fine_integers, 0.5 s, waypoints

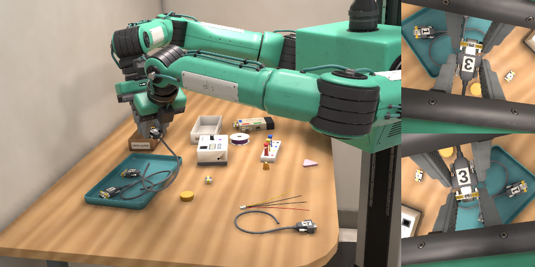R 630 -127 175, -1 25 -97, 100 -1 -1, 30. L 630 -91 176, 1 -53 -85, -100 -1 0, 32. Base. Camera 1000 885 557, -42 -83 -36, -88 47 -7
63009,-12702,17533,-20907,-20774,-2541,2997,62984,-9138,17567,19173,-19017,5492,3192,0,0,0

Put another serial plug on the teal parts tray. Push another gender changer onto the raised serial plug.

62970,-11961,17555,-20790,-20743,-2687,17,62834,-9594,17593,19066,-18968,5601,2224,8,2,2
